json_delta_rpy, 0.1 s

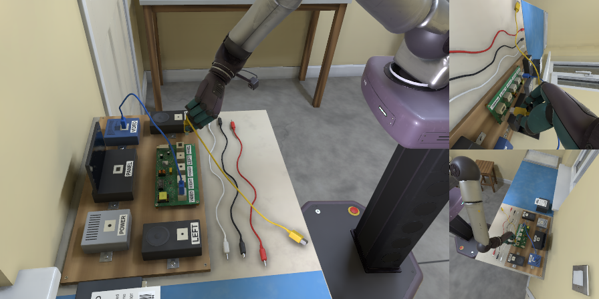R 592 -4 108, 71 5 -70, -10 99 -3, 4, tips 16 33 124, 16 59 125, 6 45 62, -10 43 56, -22 42 51. Base. Camera 545 690 656, -5 -74 -68, -100 4 3

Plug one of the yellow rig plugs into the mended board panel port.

{"arm": {"position": {"x": 2.8, "y": 0.2, "z": -5.8}, "rotation": {"roll": 0.4, "pitch": 0.3, "yaw": -0.2}, "grip": 0.00, "thumb": {"thumb_x": -1.0, "thumb_y": -3.0, "thumb_z": 1.0}, "index": {"index_x": -1.1, "index_y": 3.1, "index_z": 1.1}}}
